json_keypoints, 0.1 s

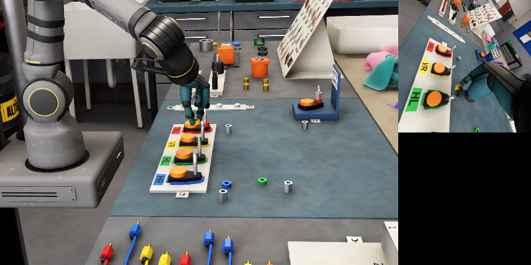R 401 -69 99, 0 -1 -100, 54 84 -1, 5, tips 13 26 104, 14 50 106, 5 38 53. Base. Camera 504 -1091 469, -9 93 -37, 100 8 -4
{"arm": {"points": [401.7, -68.7, 219.3, 394.5, -79.9, 99.4, 408.2, -58.7, 99.2], "thumb": [12.8, 25.8, 104.2], "index": [13.8, 49.7, 105.8], "middle": [5.0, 37.7, 53.0]}, "base": [0.0, 0.0, 0.000]}

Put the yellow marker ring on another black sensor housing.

{"arm": {"points": [405.7, -3.0, 214.7, 402.6, -12.4, 94.7, 410.1, 6.2, 94.7], "thumb": [13.7, 36.1, 101.5], "index": [15.1, 39.5, 102.5], "middle": [4.9, 37.6, 52.9]}, "base": [0.0, 0.1, 0.000]}
